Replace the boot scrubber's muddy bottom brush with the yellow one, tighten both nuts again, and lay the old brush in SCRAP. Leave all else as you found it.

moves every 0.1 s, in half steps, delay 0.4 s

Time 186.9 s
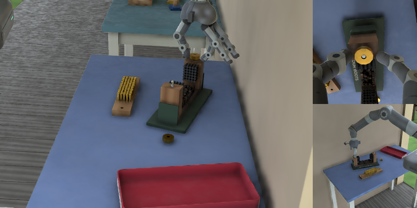C527 R539644621500600500582500443040t500467676i530625657m500530678r470625657e458526592

R500500500500608500500
R498500501500610500500
R498500501498608501500
R498502501498608501500
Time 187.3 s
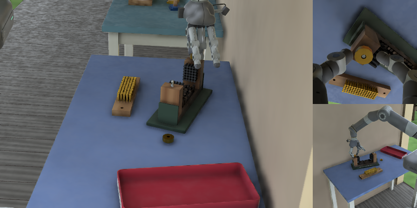C527 R538644621500600500513500401040t500467676i530625657m500530678r470625656e455526599

R500500500499608498500
R498500501500604500500
R498500501500566500500
R502500499500522500500
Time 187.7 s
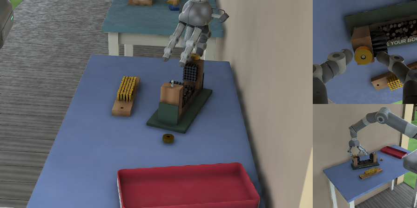C527 R538644621500600500434500425040t500467676i530625657m500530678r470625656e452528606

hold
hold
Rt500503500m500497500
Rt500505500m500490500
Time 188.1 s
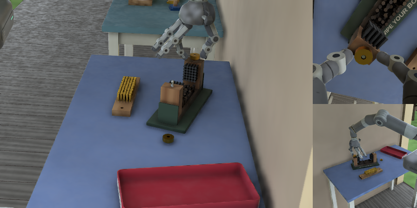C527 R538644622500600500403500476040t500467676i530625657m500530678r470625656e450531612

R500500500t500505500
Rt500505500m500496500
Rt500503499m500497499r500499501
R500500500500498500500t500508498i500497503m500489496r500495505
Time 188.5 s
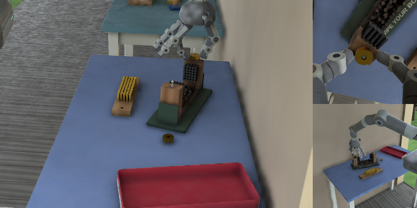C527 R538644621500600500403500476037t500468676i530625657m500529678r470625656e450532612

R500500500500486500500t500513496i500493506m500481493r500493506
R500500500500470500500t500514495i500492506m500479492r500493506e505492486
R500500500500440500500t500515495i500492506m500478492r500492506
R500498500500410500500i500492506r500492506
R500498500500396500500i500492505r500492506
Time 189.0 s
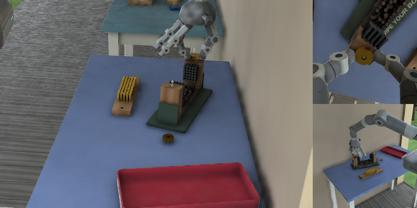C527 R538644621500600500403500475029t500472676i530624657m500523678r470624658e450532612

R499500498500396500500i500492505r500492505
R499498498500396500500i500492505r500492505
R500498500500396500500i500492505r500494504
R500500500500396500500i500492505r500493504
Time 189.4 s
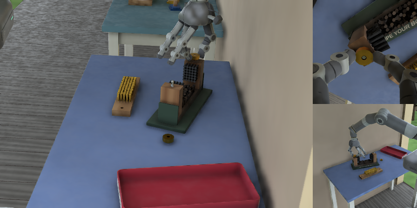C527 R538644621500600500423500436027t500473676i530614665m500523678r470614666e452529608

R499498498500396500500i500493504r500496502
R499498498500396500500
R500500500501396502500r500498501
R500498500501396502500
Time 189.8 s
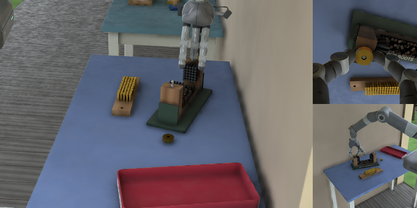C527 R539644621500600500493500400027t500473676i530604672m500522678r470605672e454527601

R499498498500396500500i500499500r500497501
R499498498500396500500
R500498500500396500500
R500500500500396500500i500498501r500497501
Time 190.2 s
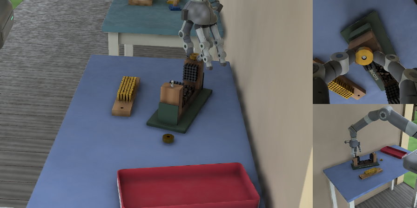C527 R539644622500600500568500426027t500473676i530598675m500523678r470601674e457526595

R500498500501396502500
R499498498501396502500
R499500498500396500500
R500498500500396500500
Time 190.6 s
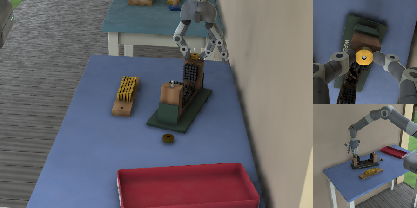C527 R539644622500600500600500498027t500473676i530597676m500523678r470597675e459526589

R500498500500396500500
R500500500500396500500
R499500498500396500500
R500500500498396501500
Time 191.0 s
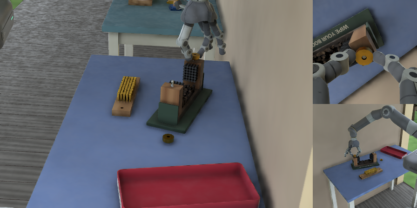C527 R539644622500600500571500571027t500473676i530595677m500523678r470595676e462526583

R500500500498396501500
R499498498500398500500e509510473
R499498498500400500500
R500500500500400500500
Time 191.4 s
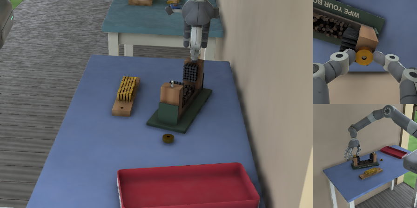C527 R538644622500600500498500600027t500473676i530595677m500523678r470595676e464527577

R500500500500404500500
R500498500500436500500
R500500500500476500500
R500500500500496500500
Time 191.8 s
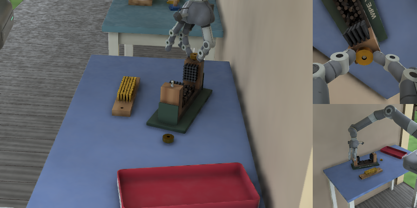C527 R538644622500600500428500569027t500473676i530595677m500523678r470595676e466529572

hold
Rt500512496m500481493
Rt500505499m500492498
Rt500499500m500501500
